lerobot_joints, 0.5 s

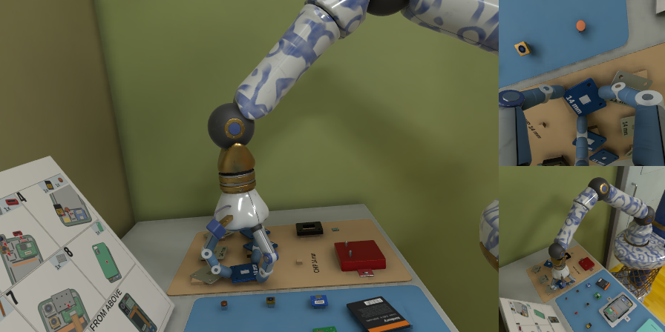R joints 16 53 28 86 -31 48 64, 592 18 814, 0 0 -100, 76 -65 0, 56, tips 0 -37 138, 30 18 137, -32 19 139. Torso joints 522. Camera 442 579 1126, 22 -95 -21, -97 -20 -11
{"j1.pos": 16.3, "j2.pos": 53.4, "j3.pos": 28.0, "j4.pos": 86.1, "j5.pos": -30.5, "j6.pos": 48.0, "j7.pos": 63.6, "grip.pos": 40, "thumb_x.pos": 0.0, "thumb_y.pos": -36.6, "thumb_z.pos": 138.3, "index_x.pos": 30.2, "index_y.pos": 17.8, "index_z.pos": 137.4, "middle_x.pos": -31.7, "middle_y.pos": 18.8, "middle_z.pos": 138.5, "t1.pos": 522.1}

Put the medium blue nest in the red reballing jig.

{"j1.pos": 17.1, "j2.pos": 52.3, "j3.pos": 28.3, "j4.pos": 87.1, "j5.pos": -30.0, "j6.pos": 47.7, "j7.pos": 63.5, "grip.pos": 26, "thumb_x.pos": 0.0, "thumb_y.pos": -31.4, "thumb_z.pos": 137.2, "index_x.pos": 25.8, "index_y.pos": 15.0, "index_z.pos": 136.6, "middle_x.pos": -26.4, "middle_y.pos": 14.6, "middle_z.pos": 137.3, "t1.pos": 521.9}
